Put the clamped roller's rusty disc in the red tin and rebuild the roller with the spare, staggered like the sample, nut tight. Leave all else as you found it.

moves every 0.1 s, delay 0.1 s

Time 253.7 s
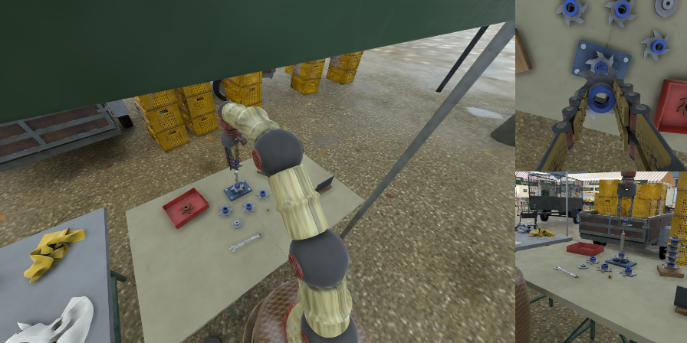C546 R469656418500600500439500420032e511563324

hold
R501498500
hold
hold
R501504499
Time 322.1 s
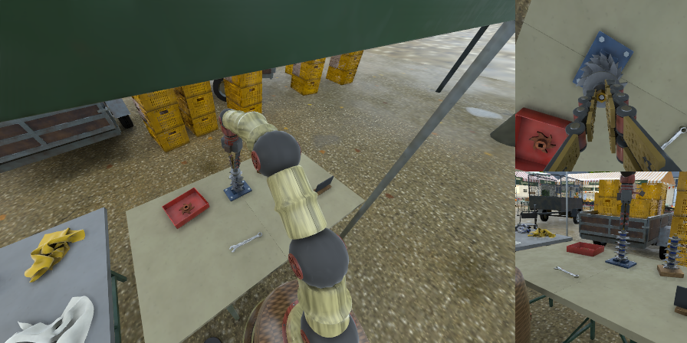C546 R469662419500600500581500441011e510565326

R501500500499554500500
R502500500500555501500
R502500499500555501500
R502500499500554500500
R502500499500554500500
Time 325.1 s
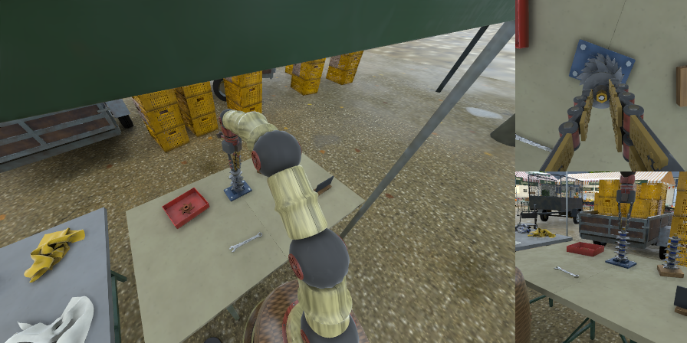C546 R469663418500600500546500589022e510565325

R501498498500449500500
R502498498500447500500
R502498498501447500500
R502498498501447500500
R502498498500446500500
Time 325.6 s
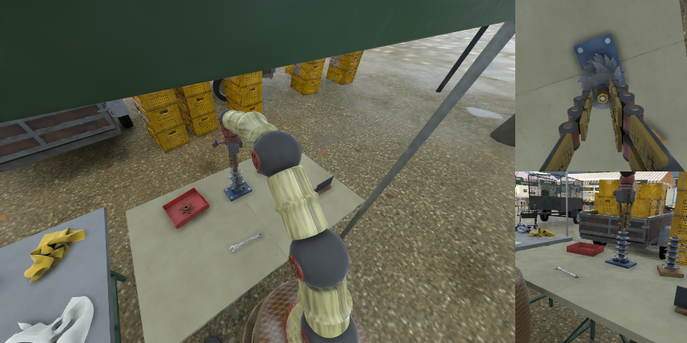C546 R469663417500600500452500588022e510564325

R502498498500446500500
R502499499500447500500
R503498499501447500500
R503498499501447500500
R503498499500447500500
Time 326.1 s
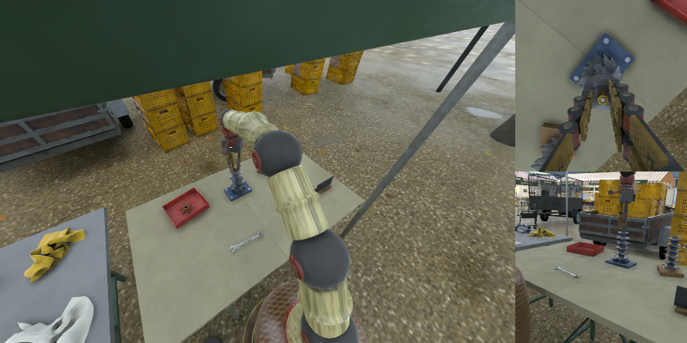C546 R469663417500600500400500506022e511564324

R502499500500447500500
R502499501501447500500
R502498500501446500500
R502497500501446500500
R501498501500447500500
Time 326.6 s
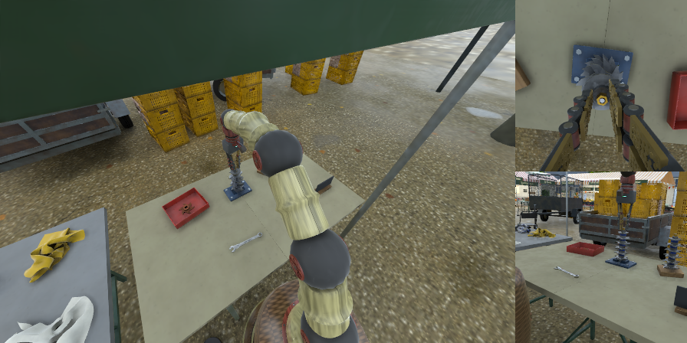C546 R470663418499600500442500418022e511564325

R501498501500447499500
R501499501501447500500
R501498500501447500500
R501498500501447500500
R500498500501446500500
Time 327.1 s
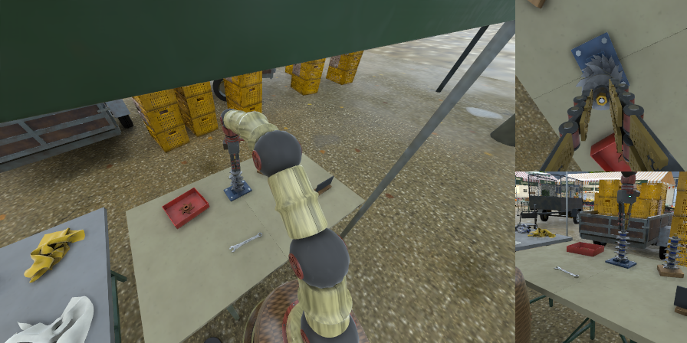C546 R470663419500600500537500407022e511565326

R500498500500446500500
R500498500500447500500
R499498500501447500500
R500499499501451500500
R500498499500469500500
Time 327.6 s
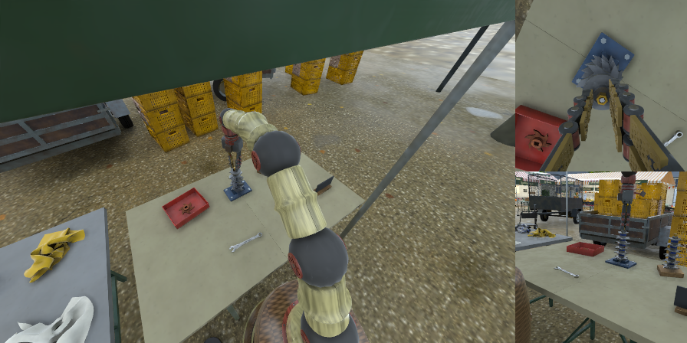C546 R469663419500600500598500480022e510566326

R501498499500489500500
hold
hold
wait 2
R502499499
hold
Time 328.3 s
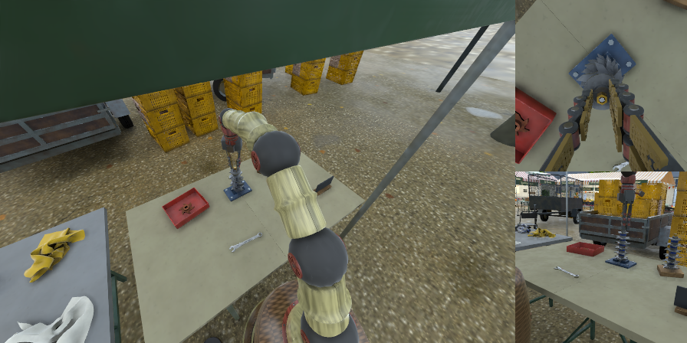C546 R469663419500600500599500490022e510566326

R502498499
hold
hold
hold
R501498499500500500478
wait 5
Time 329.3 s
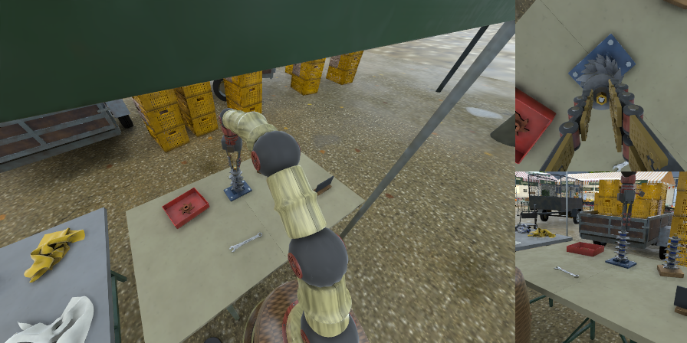C546 R469663419500600500599500490016e510566326

hold
hold
hold
hold
R502498499500512501500
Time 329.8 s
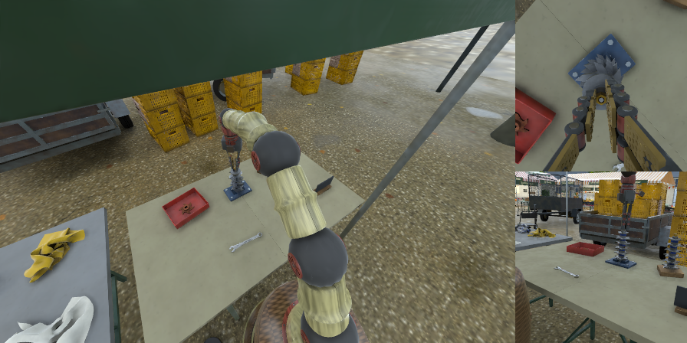C546 R469663419500600500599500490012e510566326

R502498499500533501500
R503498499500548500500
R502498498500553500500
R502498498500553500500
R502498498499553501500
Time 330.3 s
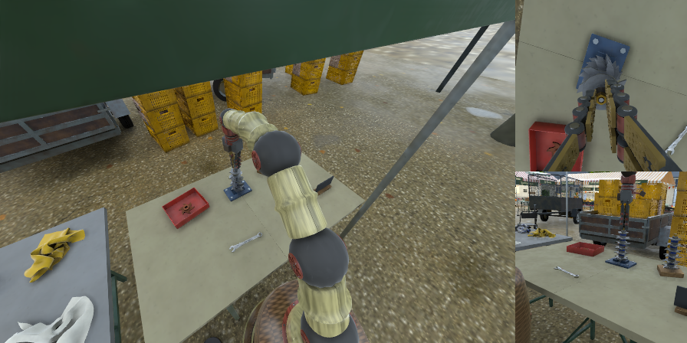C546 R469663419500600500567500426012e510565326

R502498498499553501500
R502498498500553500500
R502498498500554500500
R502498498499554500500
R501498498499553501500
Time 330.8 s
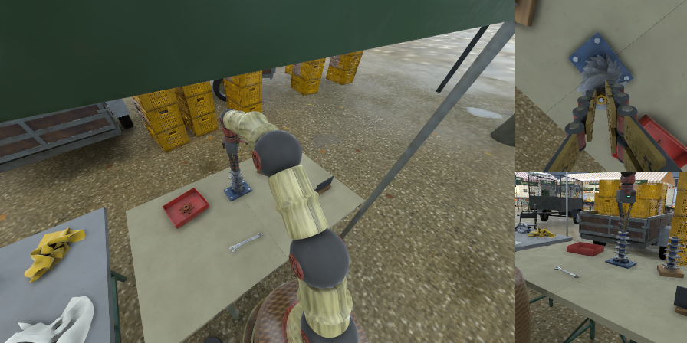C546 R470663418500600500473500404012e511565325

R501498498500553501500
R501498498500553501500
R501498499499553500500
R501498499499554500500
R501498499500554501500
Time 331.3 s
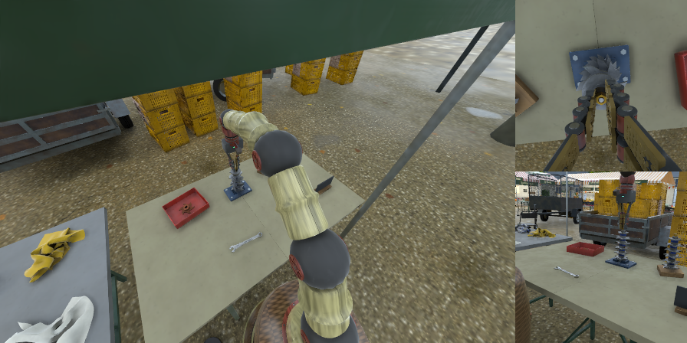C546 R469663418500600499404500471012e511565325

R501498499500553501500
R501498499500553500500
R501498499500553500500
R501498499500554500500
R501498500500554500500
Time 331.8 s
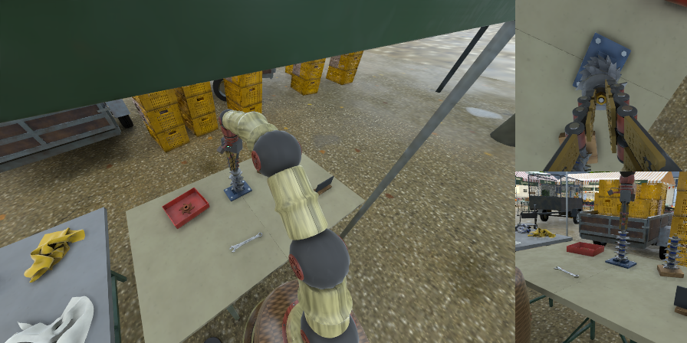C546 R469663417500600500424500565012e511565325

R502498500500553500500
R502498500500553500500
R502498500500553501500
R502498500500553501500
R502498500499554500500
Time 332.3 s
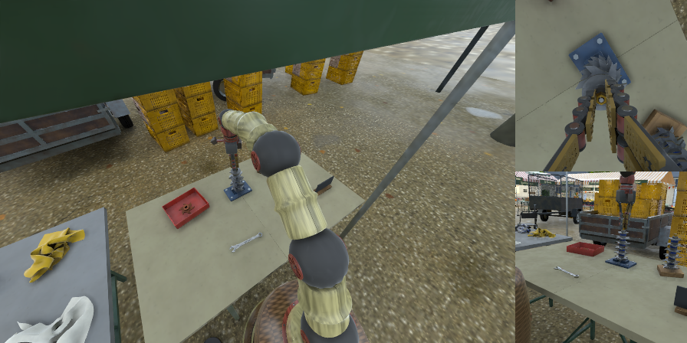C546 R468663418499600500514500599012e511565325

R502498499499542500510
R502498499500520500500
hold
hold
hold
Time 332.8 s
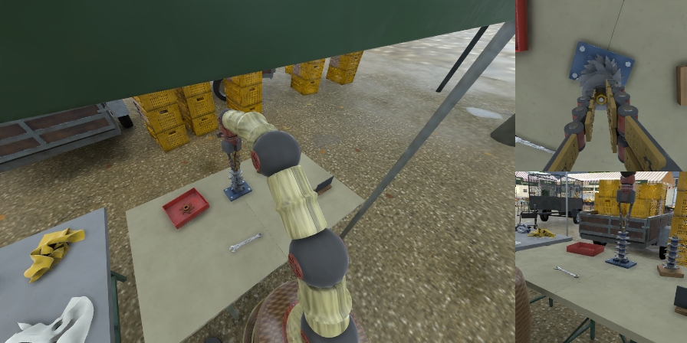C546 R468663418500600500559500581019e510565325

hold
R501499499500488500500
R501499498500467500500
R501498497500452500500
R502498497500447500500
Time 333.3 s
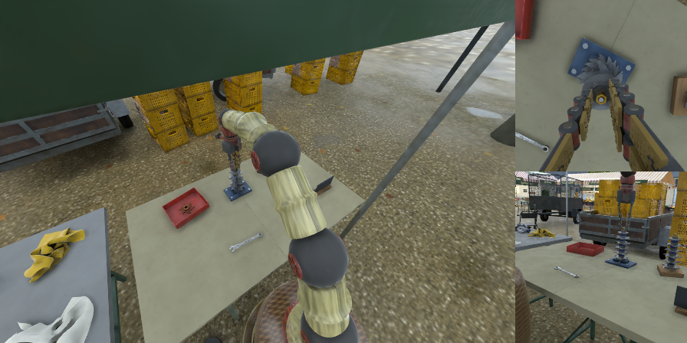C546 R468663418500600500530500595022e510565325

R502498498501446500500
R502498498501447500500
R502498498500447500500
R502498498500447500500
R503498499500447500500
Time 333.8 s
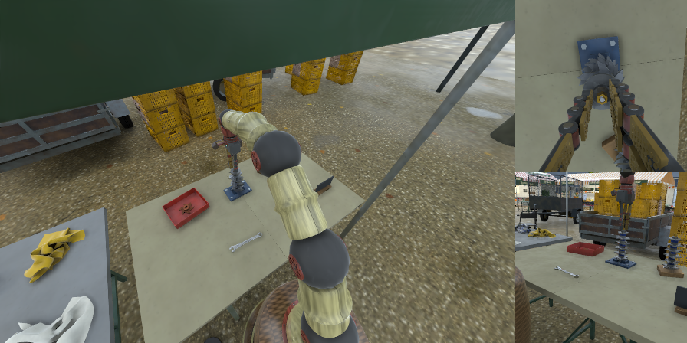C546 R468663418500600500435500576022e510565325

R503498499501446500500
R503498499501446500500
R503498499500447500500
R503498499500447500500
R502499500501447500500
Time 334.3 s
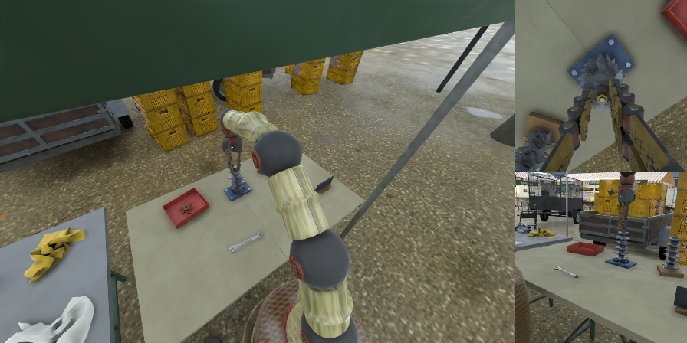C546 R469663418499600500401499486022e511565325

R502498500501447500500
R502498500501447499500
R502498500501446500500
R501498500500446500500
R502498501500447500500
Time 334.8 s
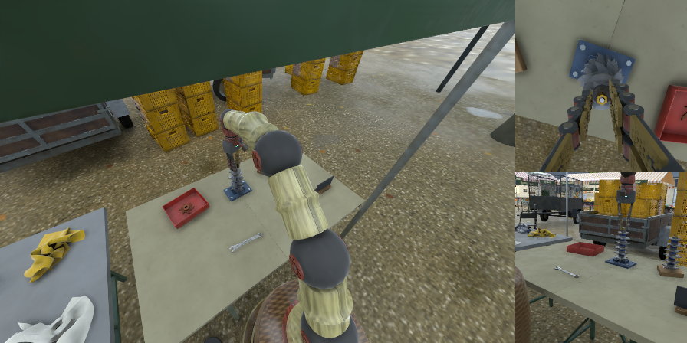C546 R470663418499600500459500409022e511565325

R501498501501447500500
R501498500501447500500
R500498500501447500500
R500498500501447500500
R500499500501447500500
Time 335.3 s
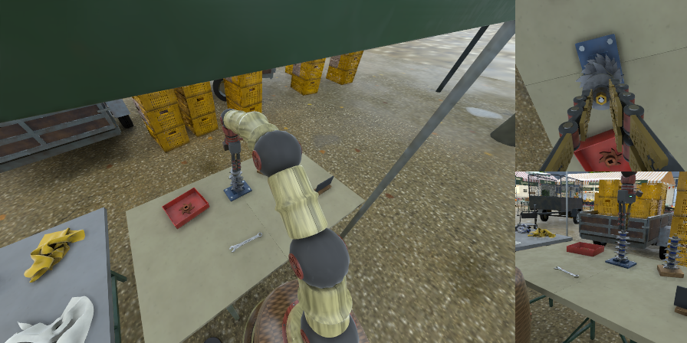C546 R469663419499600500555500417022e511565326

R500499499500446500500
R500498499500446499500
R501498499501459500500
R501498499501480500500
R502498499500495500500
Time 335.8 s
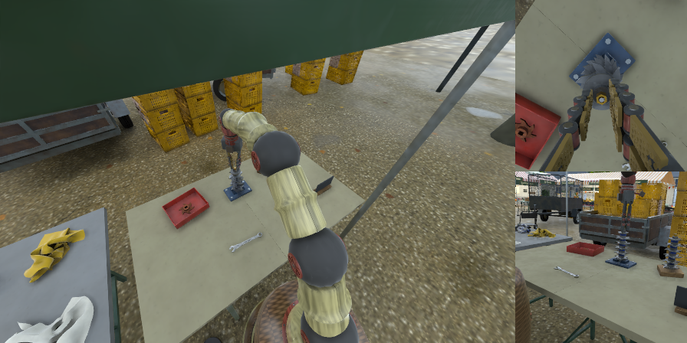C546 R469663419500600500599500488022e510565326

hold
hold
R501498499500500500478
R501498499
hold
hold
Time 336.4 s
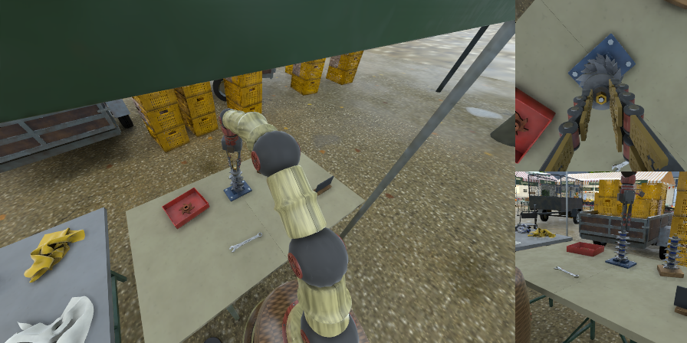C546 R469663419500600500600500490022e510566326

hold
hold
hold
hold
hold
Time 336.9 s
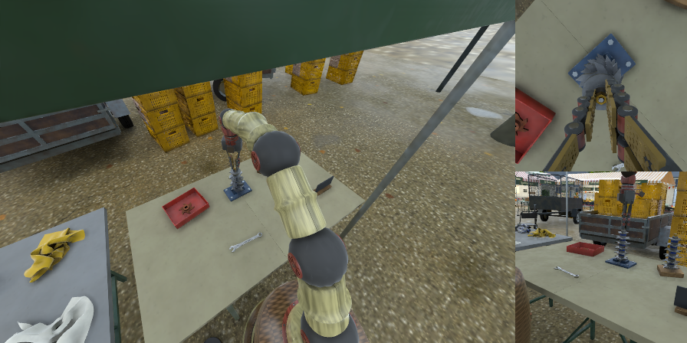C546 R469663419500600500600500490012e510566326

hold
R502498499500513501500
R502498499500534501500
R502498499500549500500
R503498499500553500500
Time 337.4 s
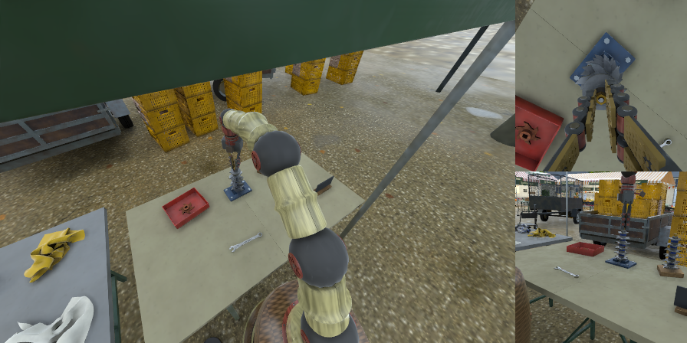C546 R469663419500600500591500458012e510566326

R502498498500553501500
R502498498500554501500
R502498498499554500500
R502498498499553500500
R502498498500553501500
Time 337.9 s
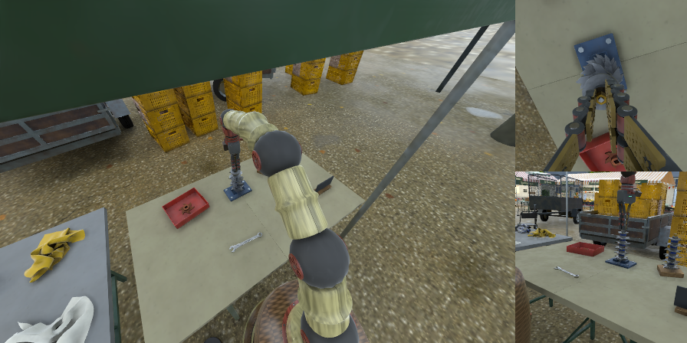C546 R470663418500600500512500401012e511565326

R502498498500554501500
R502498498499554501500
R501498498499554500500
R501498498499554500500
R501498498500554500500
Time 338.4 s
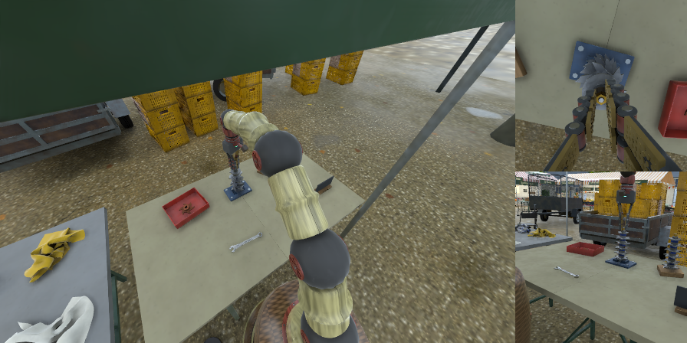C546 R470663418500600500422500437012e511565325

R501498498500553501500
R501498499500553501500
R501498499499554501500
R501498499499554501500
R501498499500554500500
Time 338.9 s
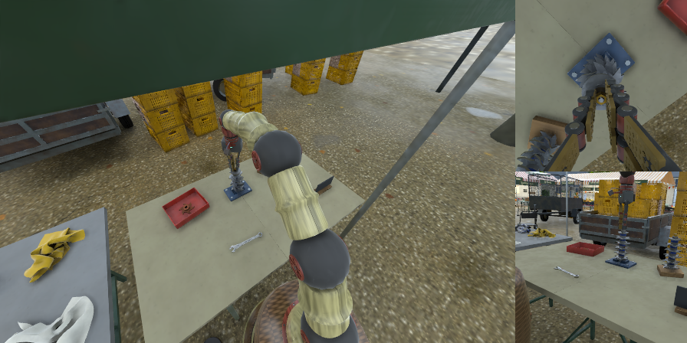C546 R469663417499600500406500533012e511565325

R501498499500554500500
R501498499500553500500
R501498500499553500500
R501498500499554501500
R502498500500554500500
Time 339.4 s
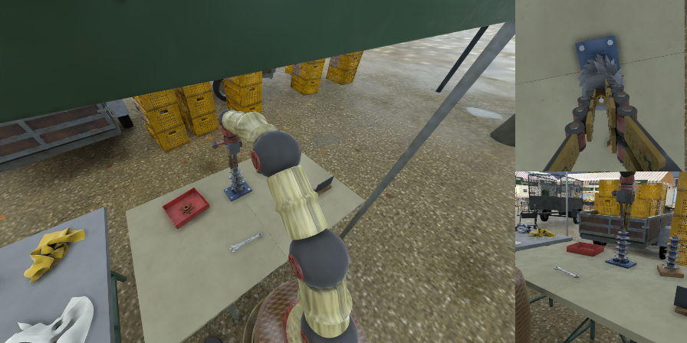C546 R468663418500600500478500597012e510565325

R502498500500554500500
R502498500500554500500
R502498499500541500510
R502498499500520500500
hold
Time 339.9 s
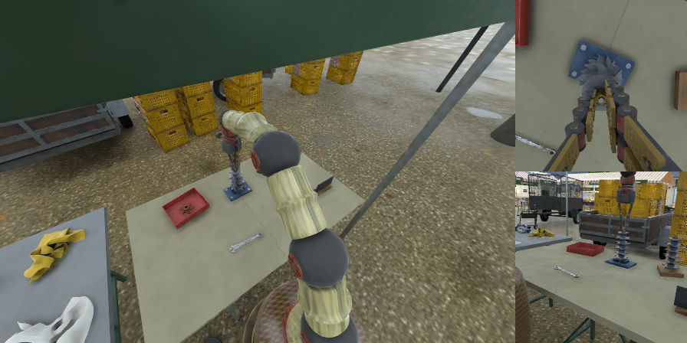C546 R468663418500600500560500580012e510565325

hold
hold
hold
R500499499500488500500
R500499498500466500500
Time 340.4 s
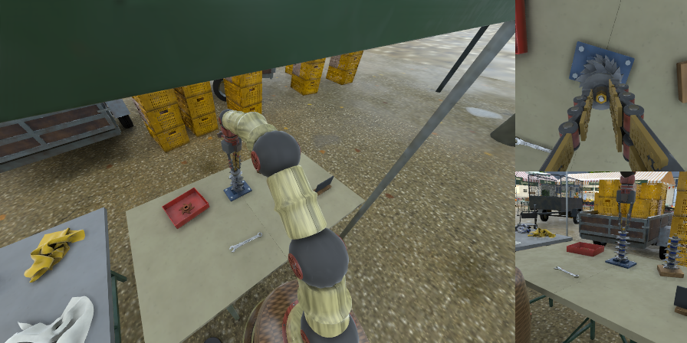C546 R468663418500600500560500580022e510565326

R501498498500451500500
R502498497500447500500
R502498498500447500500
R502498498501447500500
R502498498501447500500
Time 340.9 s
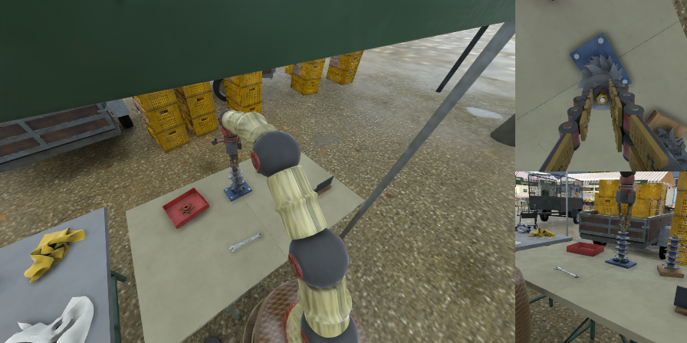C546 R468663418500600500473500596022e510565325

R503498498500447500500
R503498498500447500500
R503498499500447500500
R503498499501446500500
R502498499501446500500
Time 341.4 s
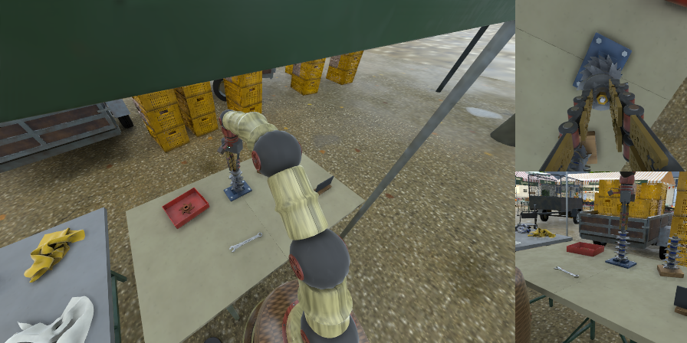C546 R469663417500600500404500529022e511565325

R502498499500447500500
R503499500500447500500
R503499501501447500500
R502498500501447500500
R502497500501447499500
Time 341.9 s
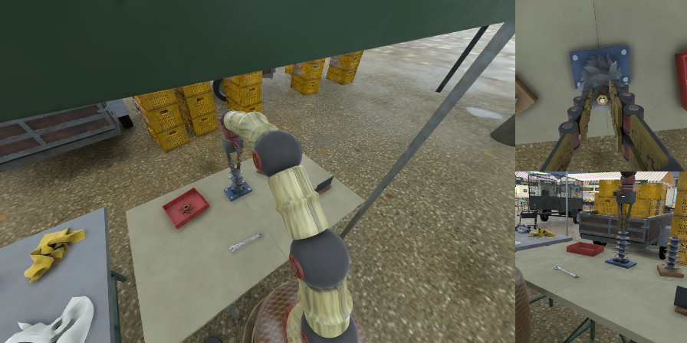C546 R470663418499600500424499435022e511565325

R502498500501446499500
R501498500500446500500
R501498500500447500500
R501498501501447500500
R500499501501447500500
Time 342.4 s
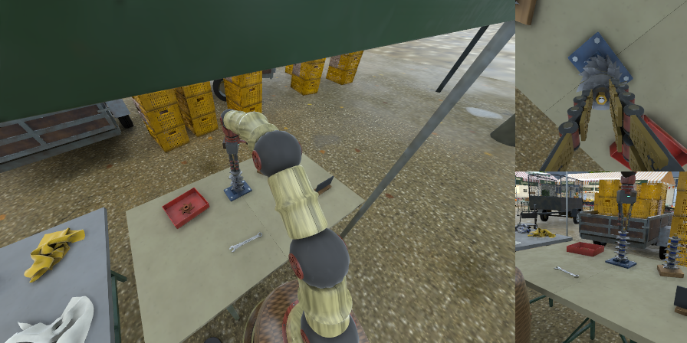C546 R470663418500600500515500401022e511565325

R500498500500447500500
R500498499500447500500
R500499499501447500500
R500499499501446500500
R500498499500458500500
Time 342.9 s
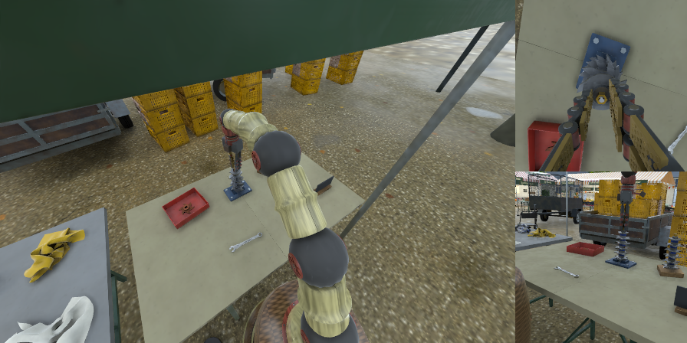C546 R469663419500600500591500459022e510566326

R501498499500480500500
hold
hold
hold
R501498499500500500478
hold
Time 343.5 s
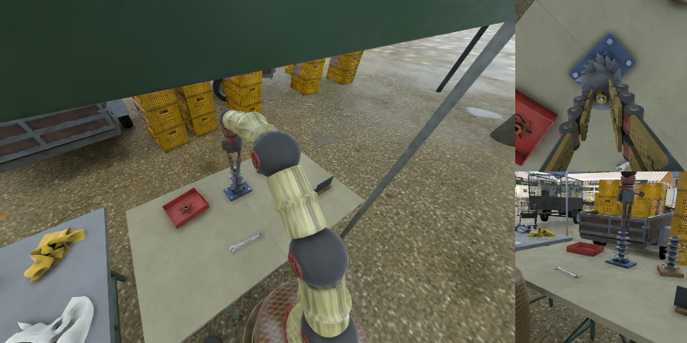C546 R469663419500600500599500486022e510566326

hold
hold
hold
hold
hold
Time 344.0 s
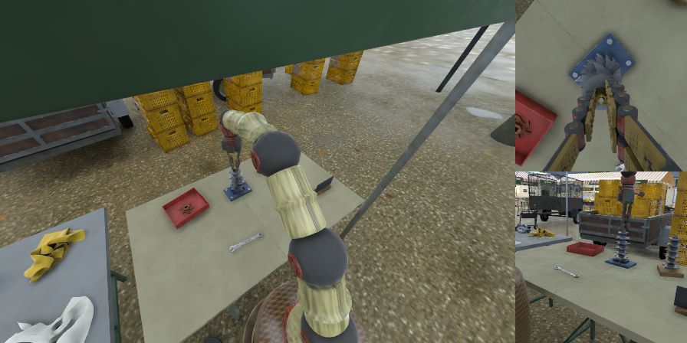C546 R469663419500600500599500487013e510566326

hold
hold
hold
R502498500500513501500
R502498500500534501500
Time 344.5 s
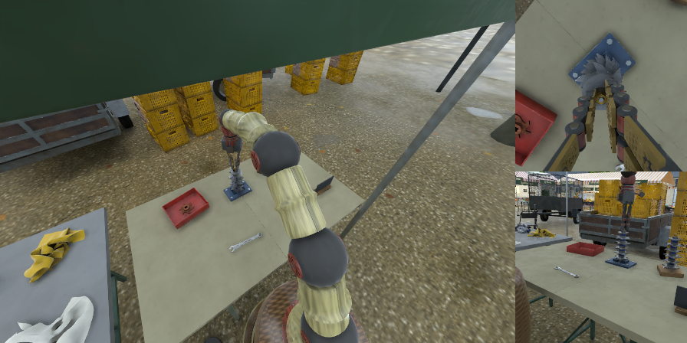C546 R469663419500600500599500484012e510566326

R502498499500549500500
R503498499500553500500
R503498499500554500500
R503498499500554500500
R502498499500554501500
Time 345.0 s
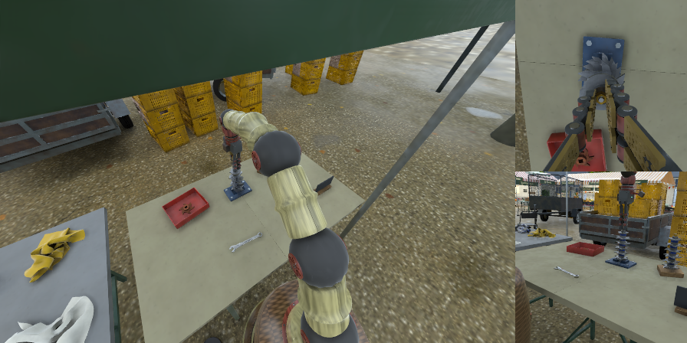C546 R469663419500600500547500412012e511565326

R502498498500554501500
R502498498500554501500
R502498498499554500500
R502498498499554500500
R502498498499554500500
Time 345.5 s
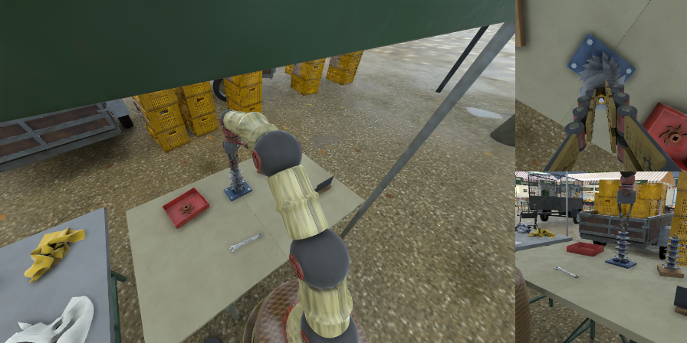C546 R470663418500600500450500414012e511565325

R502498498500554501500
R501498498500553501500
R501498498499554501500
R501498498499554501500
R501498498499554500500
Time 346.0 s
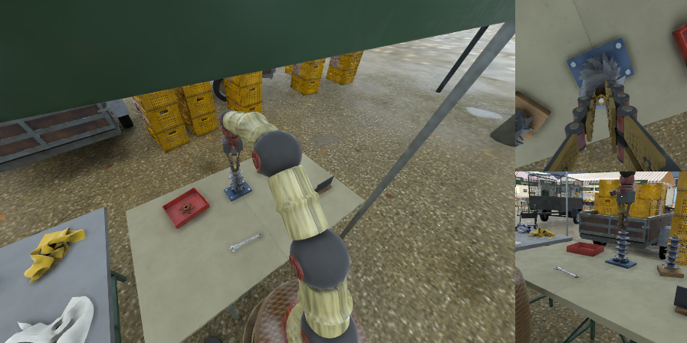C546 R469663417500600500400500497012e511565325

R501498499499554500500
R501498499499554501500
R501498499500554501500
R501498499500554500500
R501498499500554500500
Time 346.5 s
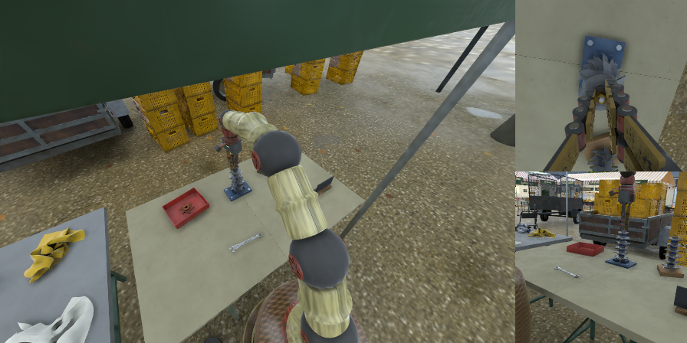C546 R469663418500600500445500584012e510565325

R501498500500554500500
R501498500499553500500
R501498500499553501500
R501498500500554501500
R501498500500542500510
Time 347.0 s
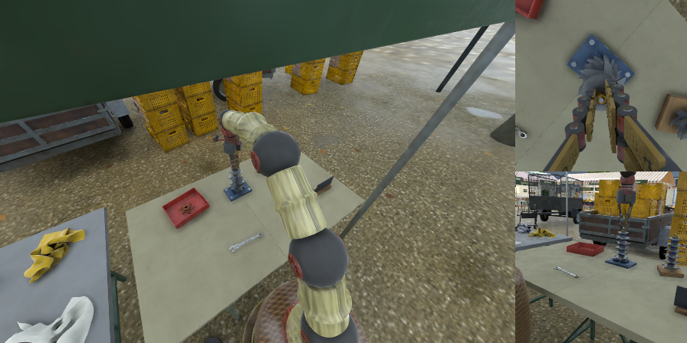C546 R468664418499600500542500591012e510565325

R501498499500520500500
R501498499500505500500
hold
hold
hold
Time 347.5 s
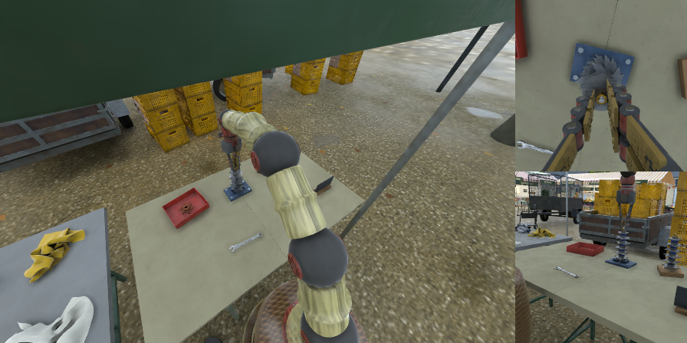C546 R468663418500600500566500575022e510566326

R502498499500488500500
R501498498500467500500
R501498498500452500500
R501498497501447500500
R502498498501447500500
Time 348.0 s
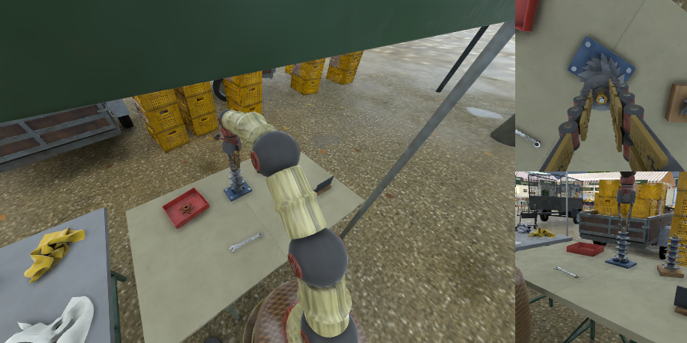C546 R468663418500600500519500598022e510565325

R502498498500447500500
R502498498500446500500
R502499498500446500500
R503498498500447500500
R503498499501447500500
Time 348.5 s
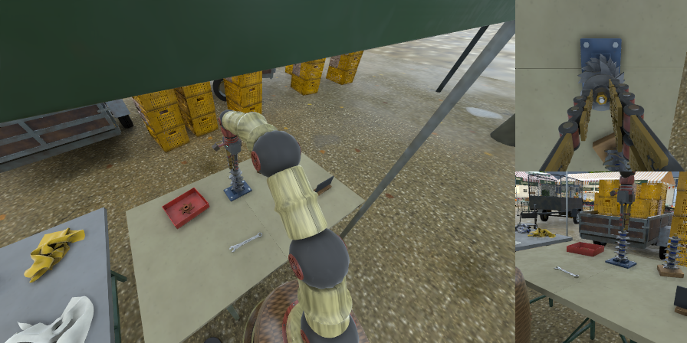C546 R468664417500600500427500568022e510565325

R503498499501447500500
R503498499500447500500
R503498499500447500500
R503498500501446500500
R502498500501446500500
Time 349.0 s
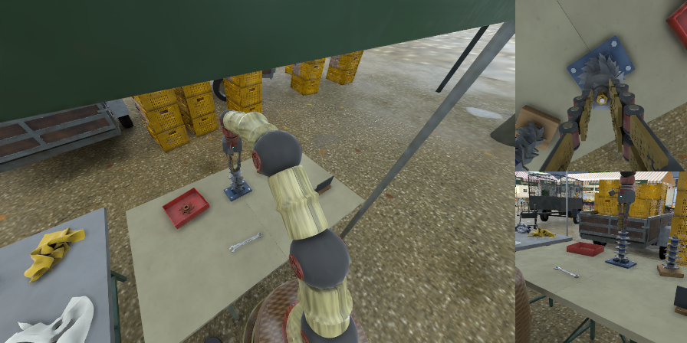C546 R469663417499600500403499475022e511565325

R502498500501447499500
R502499500500447499500
R501498500500447500500
R501498501500447500500
R502498501501447500500
